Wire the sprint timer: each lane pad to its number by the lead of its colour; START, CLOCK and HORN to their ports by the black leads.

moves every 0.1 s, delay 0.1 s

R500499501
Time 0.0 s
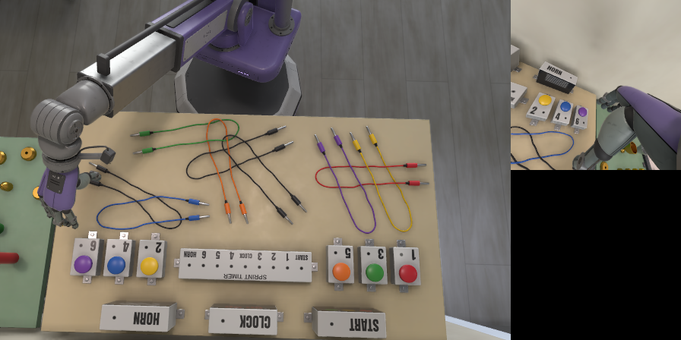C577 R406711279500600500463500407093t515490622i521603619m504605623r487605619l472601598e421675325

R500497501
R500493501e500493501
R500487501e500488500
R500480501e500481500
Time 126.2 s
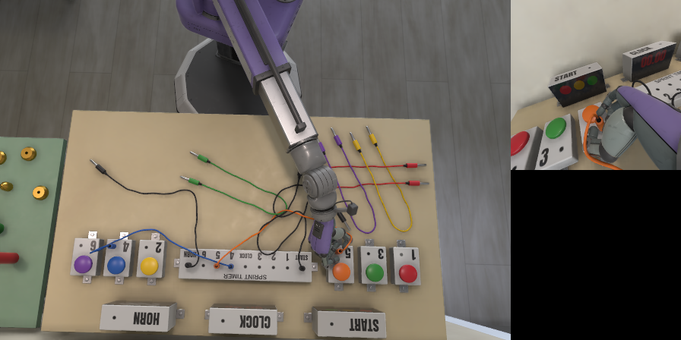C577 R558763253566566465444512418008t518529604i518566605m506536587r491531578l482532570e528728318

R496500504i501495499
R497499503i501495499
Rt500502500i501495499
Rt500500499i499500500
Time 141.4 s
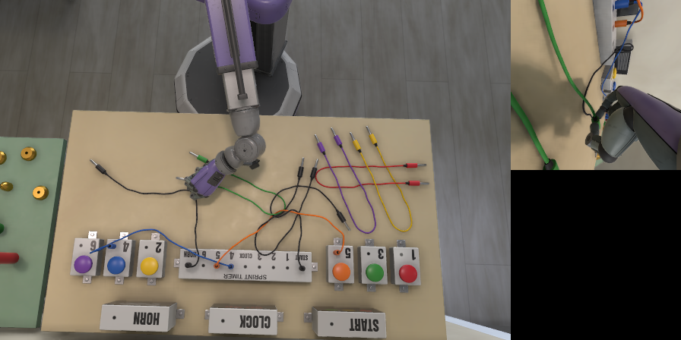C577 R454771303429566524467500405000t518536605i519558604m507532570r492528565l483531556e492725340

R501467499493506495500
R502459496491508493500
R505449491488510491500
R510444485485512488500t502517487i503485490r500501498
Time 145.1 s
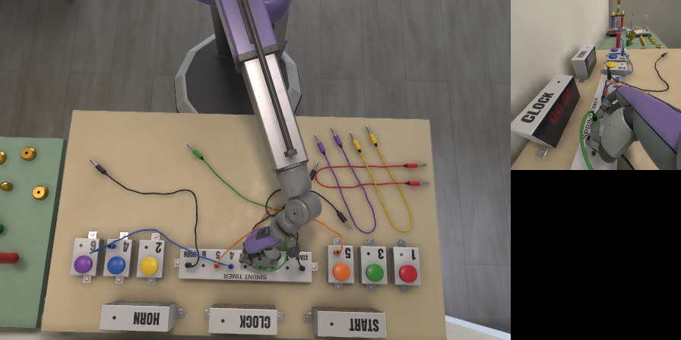C577 R503759243509575434402518507000t518536605i519558604m507532569r492529563l483531555e519712300

R499503501
R499504501
R499504501
R500504501
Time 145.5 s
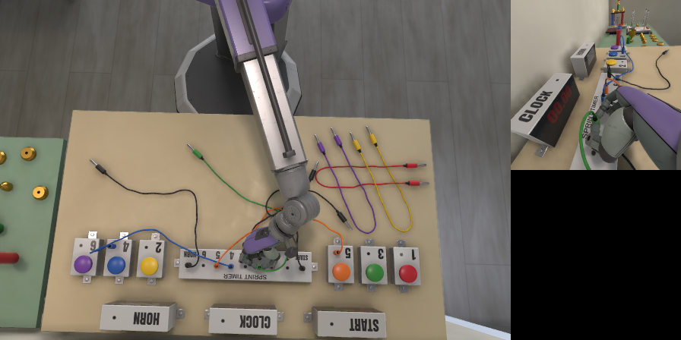C577 R503761243510575434402519507000t517536605i519558604m507532569r492529563l483531555e518713300

R500502501l500500502
Rt503515490
Rt503516489i503484489
Rt503515490i503485490
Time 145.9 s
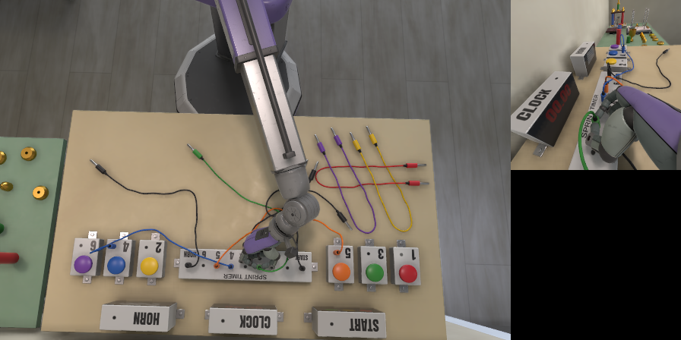C577 R503762243510575434402519507000t518536605i519558604m507532569r492529563l483531556e518715300

Rt503518488i504483488r499500499
R500500501t503522484i505479484
R500502501t504525481i506477481
R500505500t504527478i506476478
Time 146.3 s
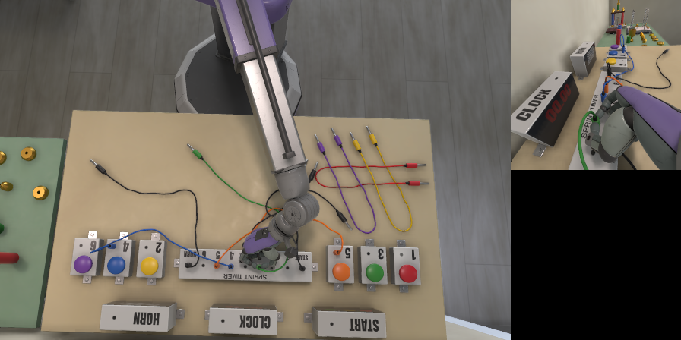C577 R503762243509575434402519507000t518536605i519558604m507532569r492529563l483531556e518715300

R500508500t505529475i507474475
R500510499i507474476
R500512499
R500510499
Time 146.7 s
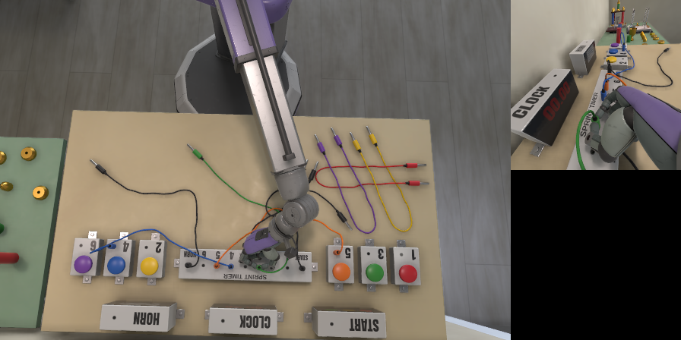C577 R503764243509574434402518507000t519536605i519558603m507532569r492529564l483531556e519717300

R500509499
hold
R500507499
Ri506475479
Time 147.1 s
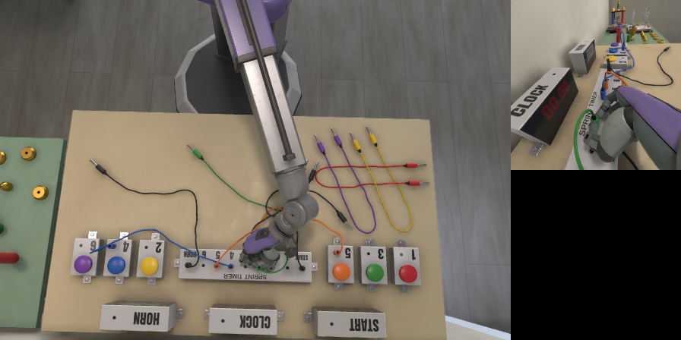C577 R503765243509574434402518507000t521536605i519558602m507532569r492529564l483531556e519718300

hold
hold
R499506498
R499508497
R499510497
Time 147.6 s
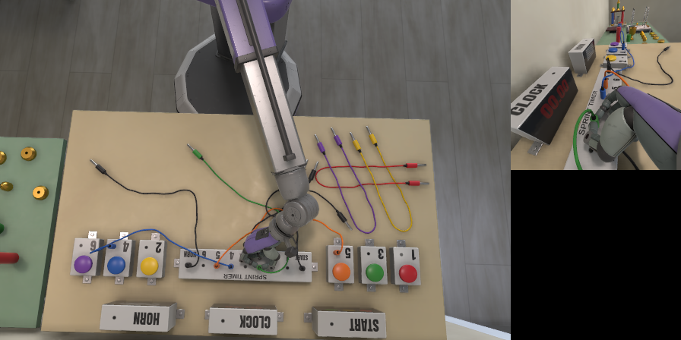C577 R503766243509574434402518507000t521536605i519558602m507532569r492529564l483531556e519719300

R499512497
R499511497i506475477
R499509497
R499508497
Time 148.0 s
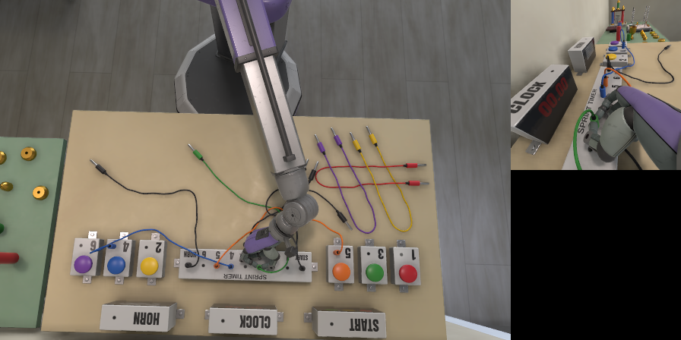C577 R503768243509574434402518507000t521536605i519558602m507532569r492529564l483531556e519721300

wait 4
R499508497
R499509496
R499510496
hold
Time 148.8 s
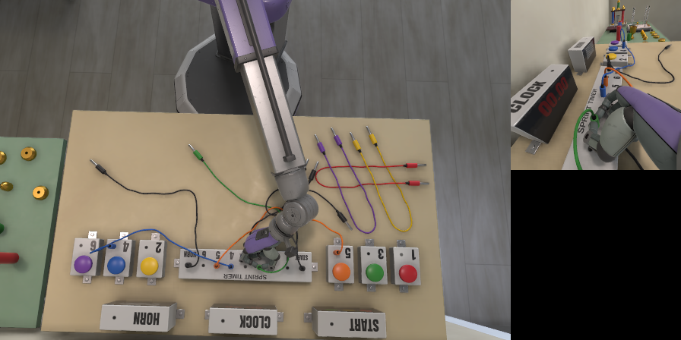C577 R504768243509574434402518507000t521536604i520558601m507532569r492529564l483531556e519721300

Ri506475479
hold
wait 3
R499504499
R499500501
